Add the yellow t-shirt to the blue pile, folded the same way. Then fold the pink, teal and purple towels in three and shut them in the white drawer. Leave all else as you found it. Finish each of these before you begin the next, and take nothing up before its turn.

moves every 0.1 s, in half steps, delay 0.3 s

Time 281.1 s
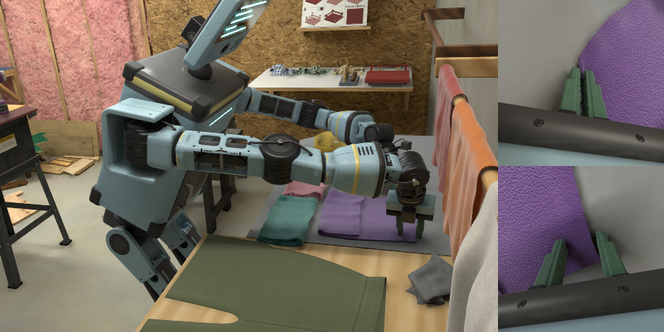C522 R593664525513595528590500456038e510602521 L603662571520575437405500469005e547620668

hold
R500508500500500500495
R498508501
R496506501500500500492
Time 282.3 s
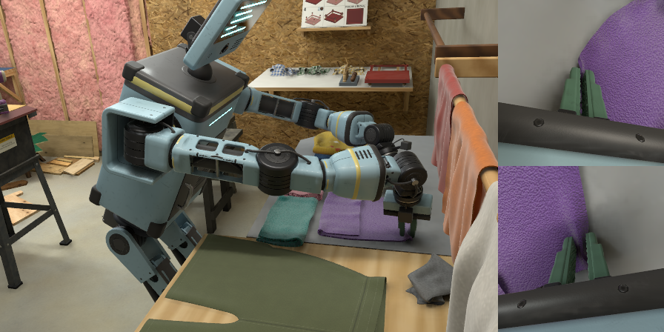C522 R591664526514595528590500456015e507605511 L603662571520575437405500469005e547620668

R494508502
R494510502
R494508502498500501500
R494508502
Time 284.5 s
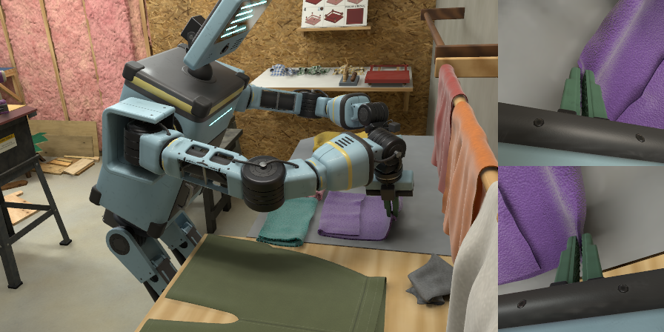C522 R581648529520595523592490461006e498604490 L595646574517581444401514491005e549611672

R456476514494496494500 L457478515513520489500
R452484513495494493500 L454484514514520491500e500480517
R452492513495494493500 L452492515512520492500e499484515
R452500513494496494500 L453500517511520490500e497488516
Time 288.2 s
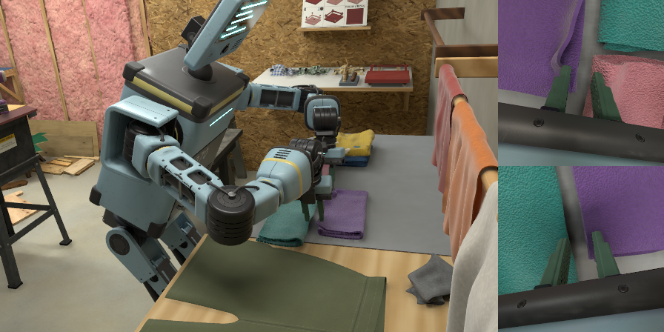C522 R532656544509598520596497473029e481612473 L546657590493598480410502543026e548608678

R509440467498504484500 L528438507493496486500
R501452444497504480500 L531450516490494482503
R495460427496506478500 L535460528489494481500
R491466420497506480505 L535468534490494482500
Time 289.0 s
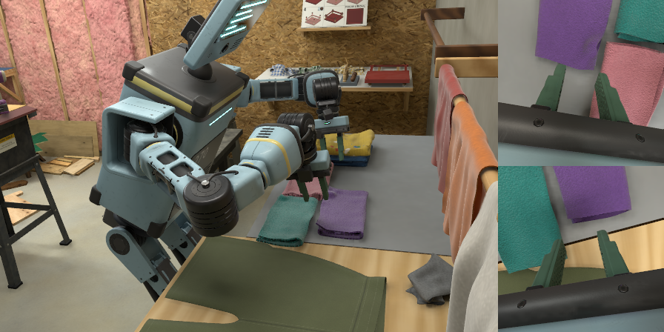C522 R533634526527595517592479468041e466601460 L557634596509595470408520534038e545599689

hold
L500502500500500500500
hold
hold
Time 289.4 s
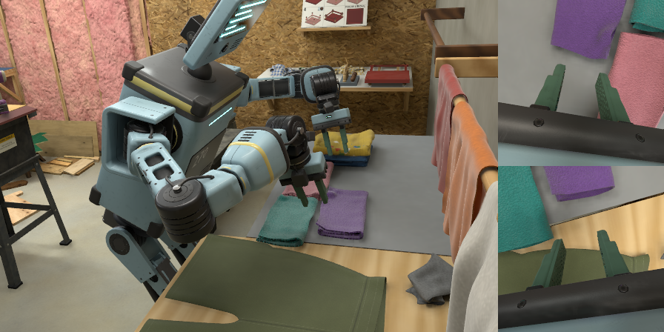C522 R531632519532593516591474467041e461600458 L560633599515594468409525532041e544598692

hold
hold
hold
hold
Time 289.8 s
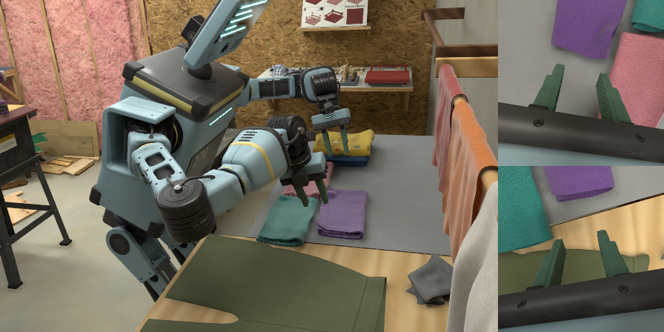C522 R531633519532593516591474467041e461600458 L560633599515593468409525532041e544598692

R500498500
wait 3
B497501500
B488503500
B474506500
L495496504 B460509500
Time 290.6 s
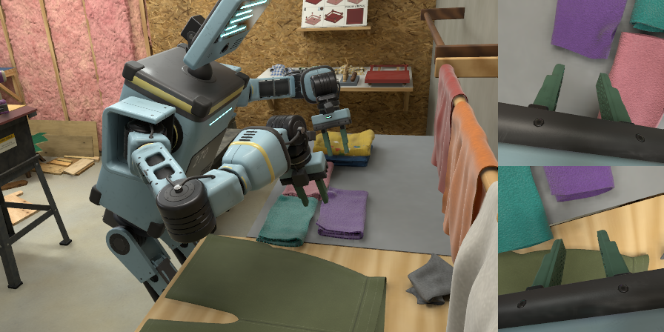C522 R531632519532593516591474467041e460600458 L560633599515594468409525532041e543598692

B450512500
B444514500
B441514500
B442514500
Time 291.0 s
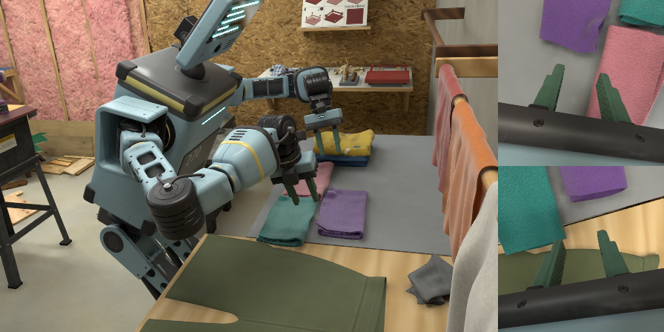C522 R521633526532593516591474467041e447600467 L549633606514594468409525532041e530598701

B447513500
B454511500
B465508500
B478505500
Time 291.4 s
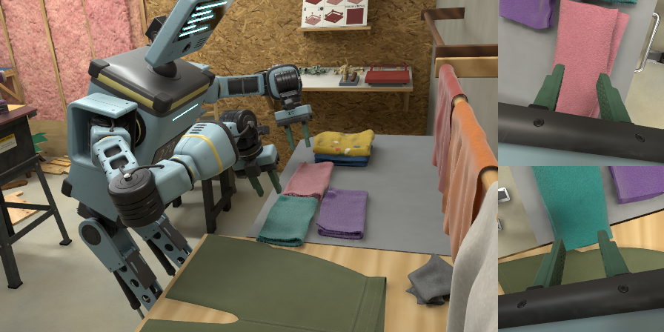C522 R496632542533593516591474467041e426600481 L524632622515593468409526532041e509598715

B491502500
hold
hold
hold
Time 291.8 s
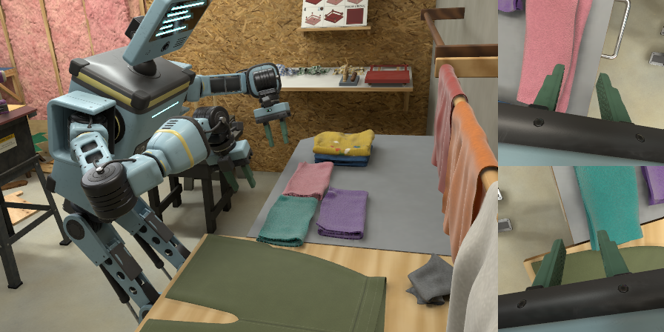C522 R486632548533593516591474467041e416600487 L515632629515593468409526532041e499598721

hold
hold
hold
hold
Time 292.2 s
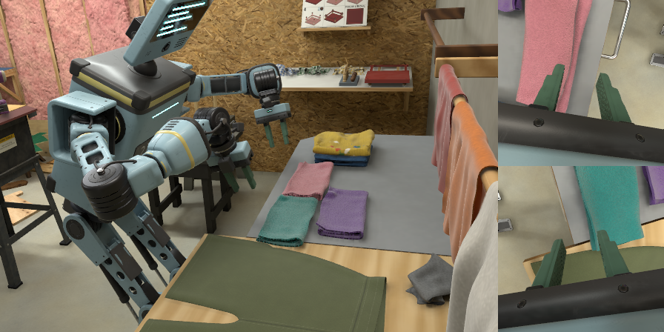C522 R487632547532593516591474467041e417600486 L516633628515594468409525532041e500598721

E504506
E515519
E524531
E523530
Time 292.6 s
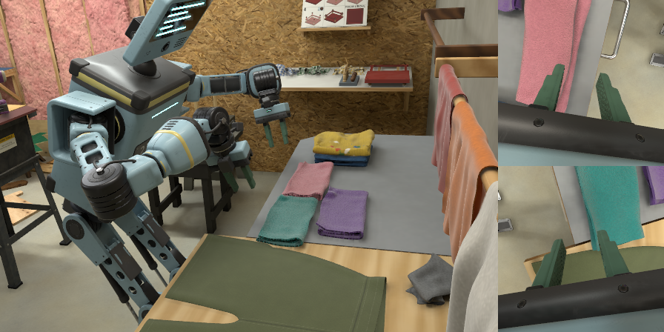C522 R487632547532593516591474467041e417600487 L516633628515594468409525532041e500598721

hold
hold
hold
hold
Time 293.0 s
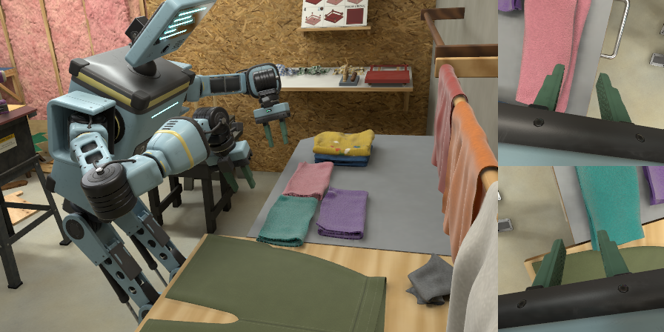C522 R487632547532593516591474467041e417600487 L516633628515594468409525532041e500598721

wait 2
L498502499
L482514494500498494500
L465528490499498488497
L453540487500498484500
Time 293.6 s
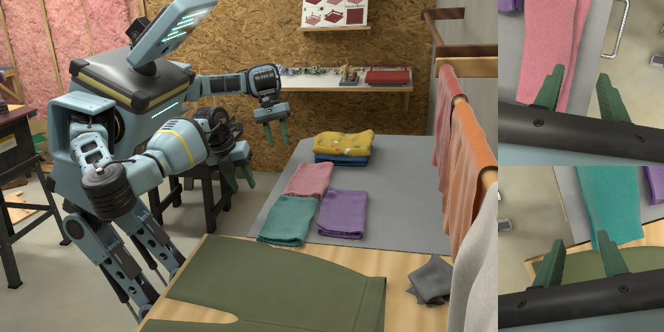C522 R487632547532593516591474467041e417600487 L515633628515593468409525532041e500598721

L449550484500496482500
L446558481499494480500
L447564478499494478500
L455568476498496476500
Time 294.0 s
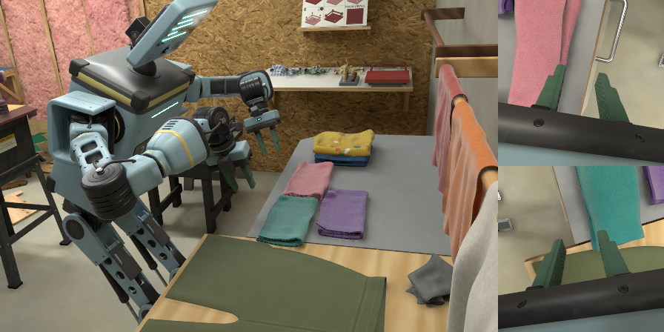C522 R487632547532593516591474467041e417600487 L506641625526591468412536530038e500603719

L463572474500496475496
L470574472501494477500
L477574473499496480496e495558448
L482572476499496480500e491552455
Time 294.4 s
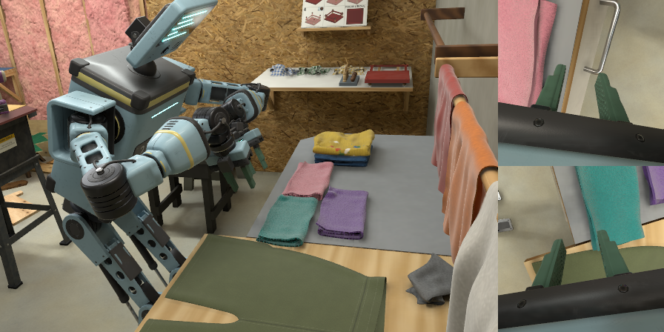C522 R487632547532593516591474467041e417600487 L496656620543585469418551526037e501615709

L486568479500496482500
L491562482499498486500
L494552485499498488500
L496530493
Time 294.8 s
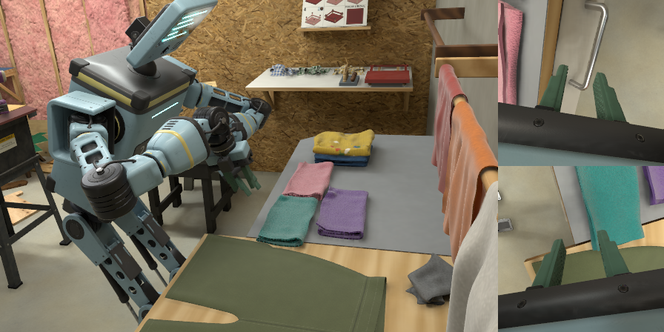C522 R487632547532593516591474467041e417600487 L492671615556577470426563523033e499627699

hold
L500500500
hold
hold
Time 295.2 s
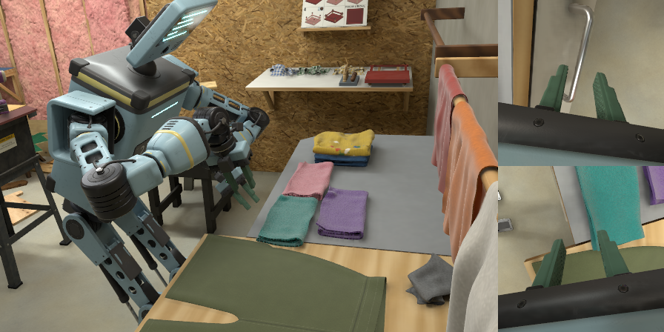C522 R487632547532593516591474467041e417600487 L491678613560574470429567522033e497632696

hold
L502500500
L502502500
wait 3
L507508496502500500497
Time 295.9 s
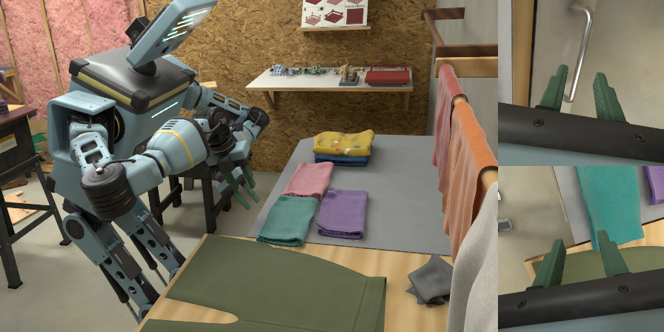C522 R487632547532593516591474467041e417600487 L492678613560574470429567522033e497632696

L515516494
L520524491500500500497
L524528490500500500497
L524528488
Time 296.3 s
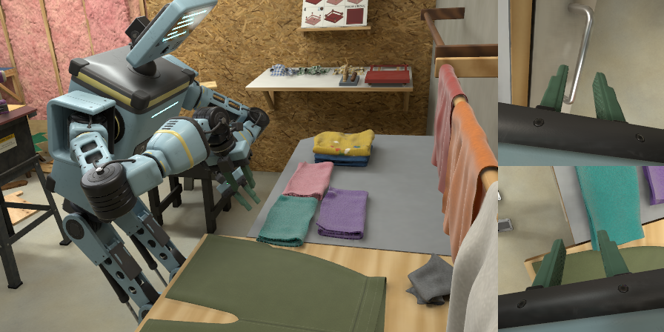C522 R487632547532593516591474467041e416600487 L493680612560574471429567523030e497633696

L524526488
L522524490e503498495
L517520492
L509510496
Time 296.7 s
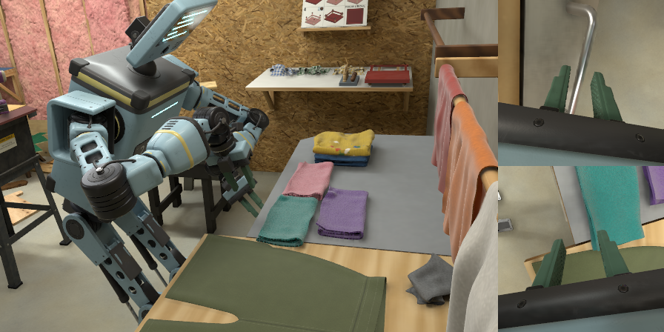C522 R487632547532593516591474467041e417600487 L499687609560574471429567522027e496634695

hold
L500500500
hold
hold
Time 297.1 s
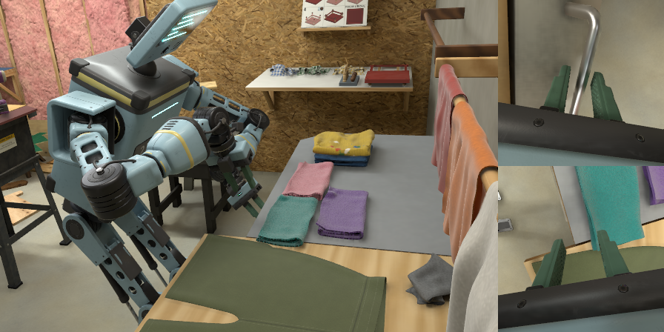C522 R487632547532593516591474467041e417600487 L501689608560574471429567523027e497633695

hold
L500500500500500500473
hold
hold
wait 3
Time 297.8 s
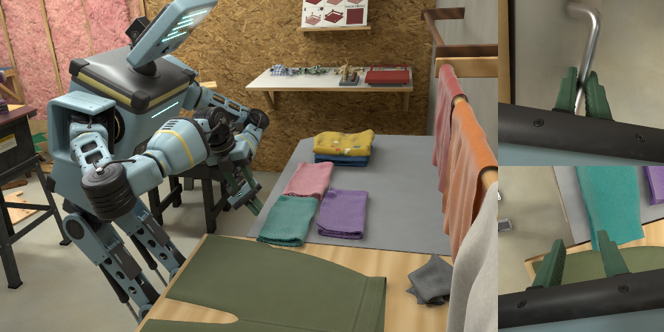C522 R487632547532593516591474467041e417600487 L501689608560574471429567522012e497633695

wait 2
L498500500500502500510
L492500502500502498509
L490500502500500498493
L488500503500500500500
L486502503
L484504504500502502494
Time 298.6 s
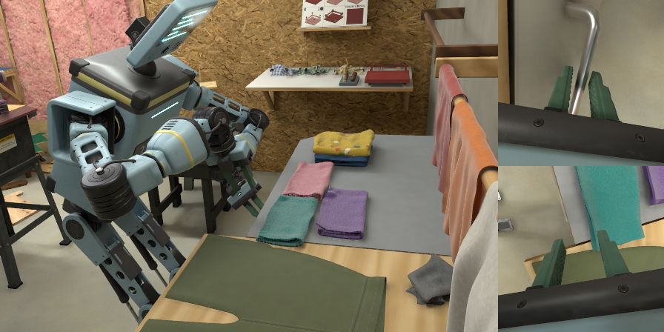C522 R487632547532593516591474467041e417600487 L500689609561573470430568522016e496634695

L484504504
L483506504
L484506504502502500494
L484506504502502500494
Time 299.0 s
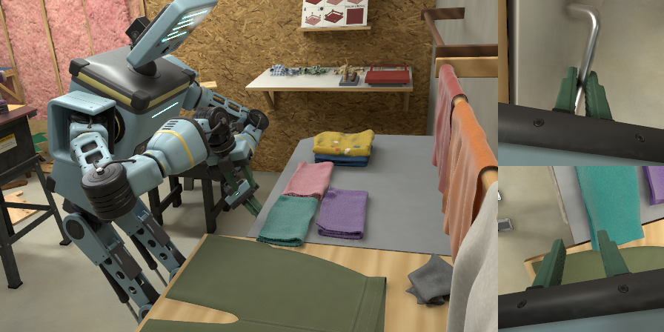C522 R487632547532593516591474467041e417600487 L498688609561573470429567522012e496635695

L483506504502502501500
L483506504
L483506504
L484506504503502503500
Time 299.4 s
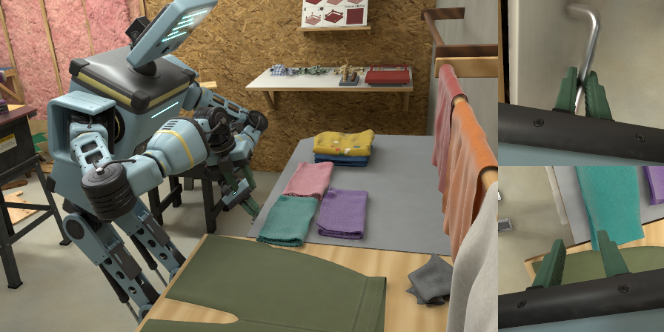C522 R487632547532593516591474467041e417600487 L496688610561573470430568522012e495636695

L484506504
L483506504503502505500
L483506504
L483506504503502505500
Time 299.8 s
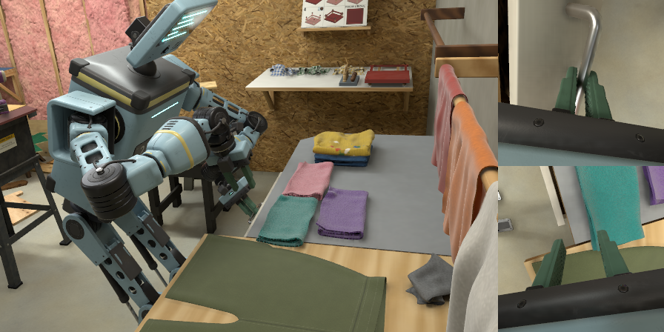C522 R487632548532593516591474467041e417600487 L493688611561573470430568522012e495636695

L483506504503502505500
L483508504503502505500e503498495
L484508504503502505500
L483508506504502507500
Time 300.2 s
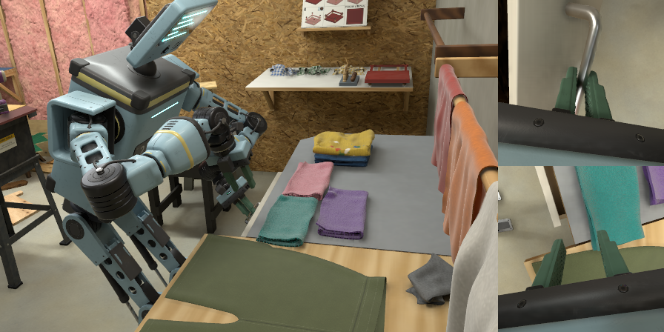C522 R487632548532593516591474467041e417600487 L490688612560575470428566522012e494637695

L483508506
L483508506505500505500
L483508506505500505500
L483508504
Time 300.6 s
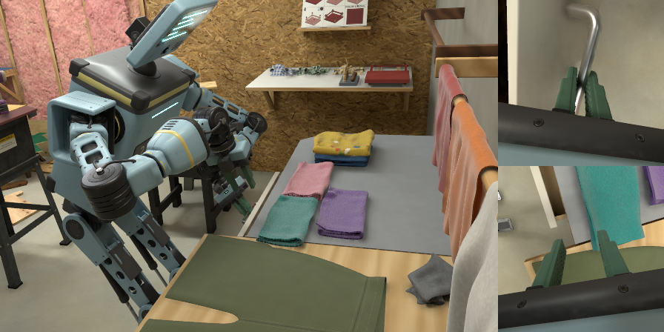C522 R487632547532593516591474467041e417600487 L488688612558576470427565522012e494637695

L484508504503502505500
L483508506504502507500
L483508506
L483508506503502505500
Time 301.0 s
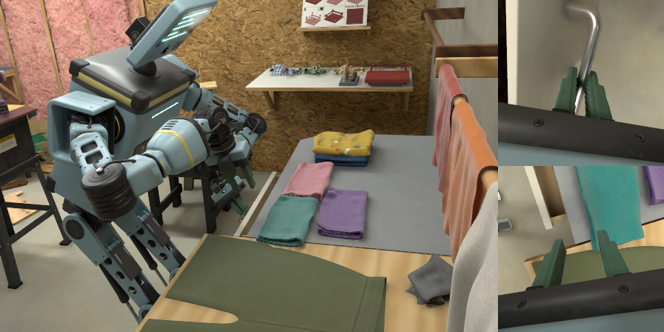C522 R487632548532593516591474467041e417600487 L486688613557577471426564523012e494638695

L485508506505502505500
L485508506506500507500
L483508506
L483508506503502505500
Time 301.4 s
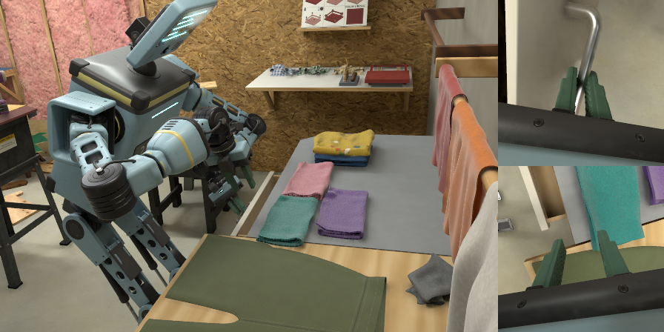C522 R487632547532593516591474467041e417600487 L483688614555578471425561523012e493638695

L483508504503502505500
L483508506503502505500
L483508506503502505500
L483508506504502507500
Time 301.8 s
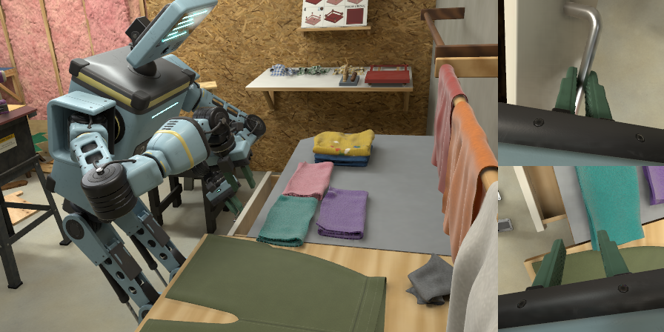C522 R487632547532593516591474467041e417600487 L481688615554580472423560523012e493639695

L483508506
L485508506505502505500
L485508506505500505500
L483508506504502507500
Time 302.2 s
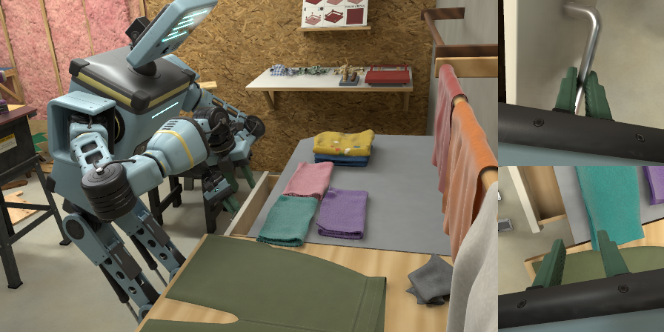C522 R487632547532593516591474467041e417600487 L478688615551581472422558524012e492640695

L483508506504502507500
L485508506
L485508506505502505500
L483508506e500500494
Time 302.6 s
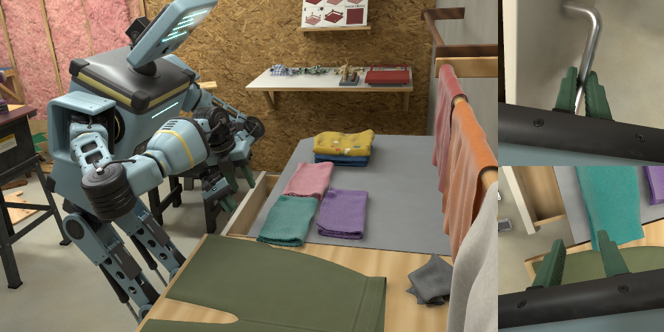C522 R487632547532593516591474467041e417600487 L475689616549583473420556524012e491641695

L483508506506502507500
L483508506
L483508506503502505500
L483508506503502505500
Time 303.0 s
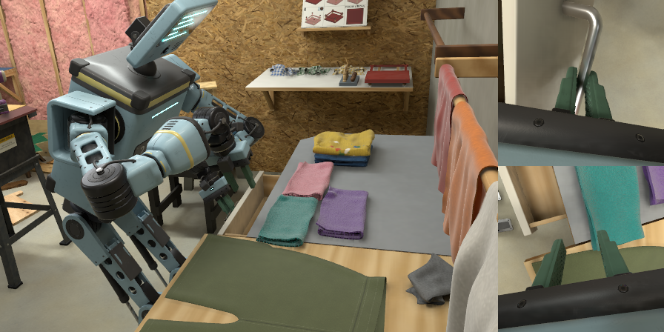C522 R487632547532593516591474467041e417600487 L473689617548584473419554525012e491641695

L483508506504502507500
L483508506
L483508506505502505500
L483508506505500505500
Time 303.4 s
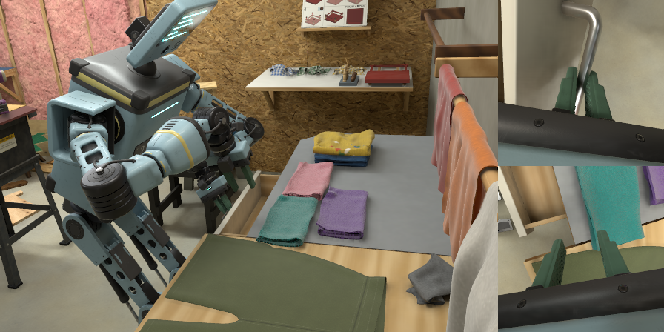C522 R487632547532593516591474467041e417600487 L471689618546585474418552525012e491642695

L483508506506502507500
L485508506
L485508506503502505500
L483508506503502505500
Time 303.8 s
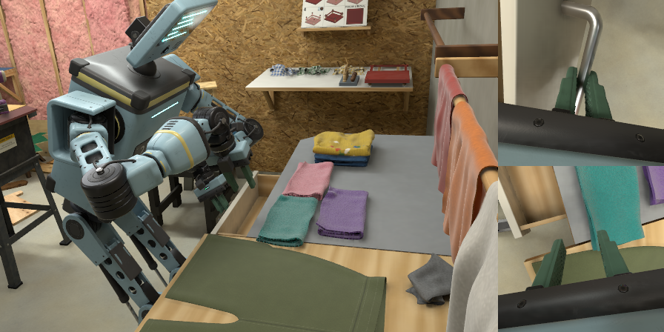C522 R487632547532593516591474467041e417600487 L468689619544586475417550525012e490643694

L483508506504502507500
L483508506
L485508506505502505500
L483508506505502505500
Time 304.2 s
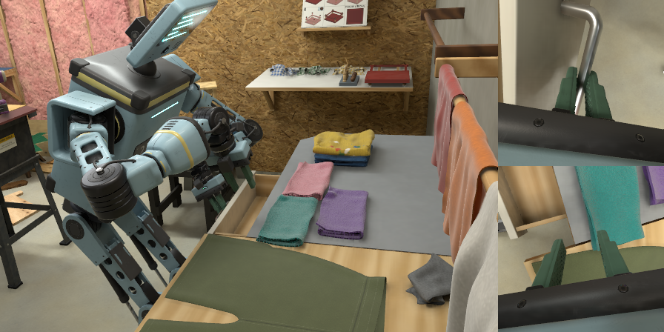C522 R487632547532593516591474467041e417600487 L466689619542587475416548526012e489644694

L483508506503502505500
L483508506503502505500
L485508506503502505500
L483508506505502505500
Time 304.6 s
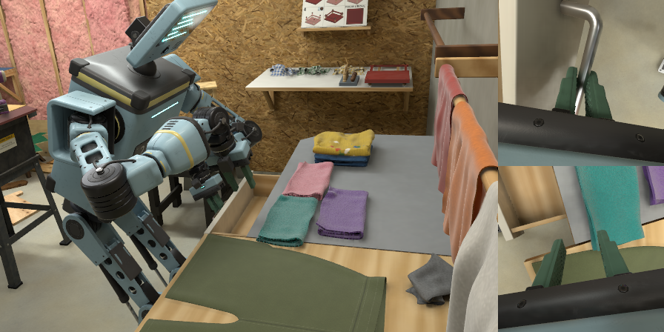C522 R487632547532593516591474467041e417600487 L463689620540588476415546526012e488645694

L483508506505502505500
L483508506503502505500e500502494
L483508506503502505500e501500496
L483508506504502507500
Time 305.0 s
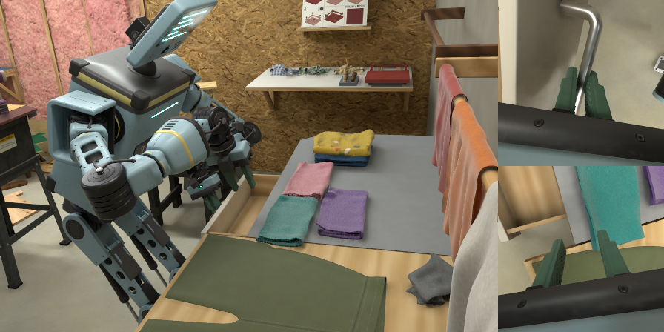C522 R487632547532593516591474467041e417600487 L460689621539589476414544526012e487646694

L483508506
L485508506505502505500
L485508506505502505500
L485508506
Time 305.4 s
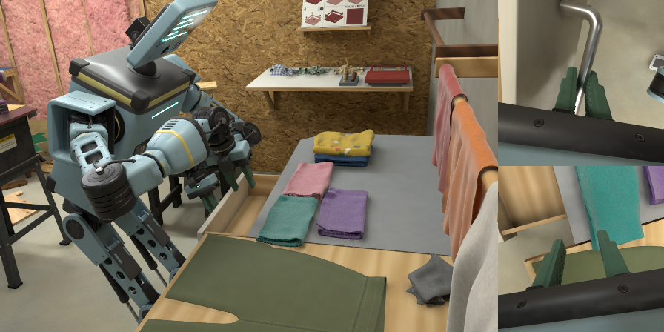C522 R487632547532593516591474467041e417600487 L458689622536590477413542527012e487646693

L483508506503502505500
L483508506
L485508506503502505500
L485508506503502505500
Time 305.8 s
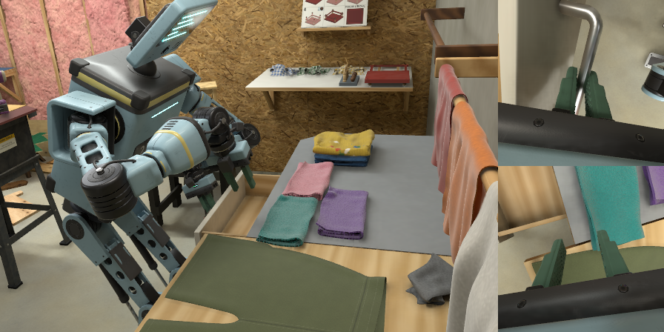C522 R487632547532593516591474467041e417600487 L455689623535591477413541527012e486647693

L483508506503502505500
L483508506503502505500
L483508506503502505500
L485508506505502505500
